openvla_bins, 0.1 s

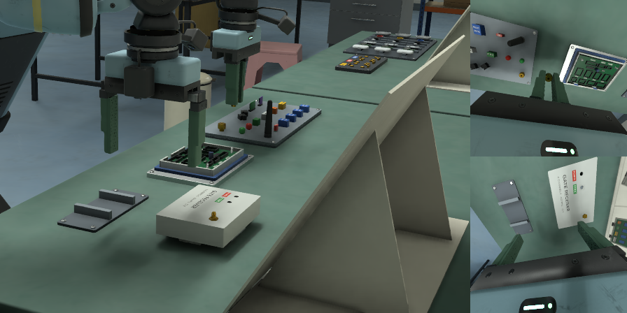R -106 -9 1003, -4 95 30, 92 15 -35, 109. L -1 -106 1385, -5 95 30, -38 26 -89, 14. Base. Camera 412, 5 -95 -30

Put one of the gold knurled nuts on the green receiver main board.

128 128 128 128 128 128 254 127 137 113 128 128 128 0 128 128 128
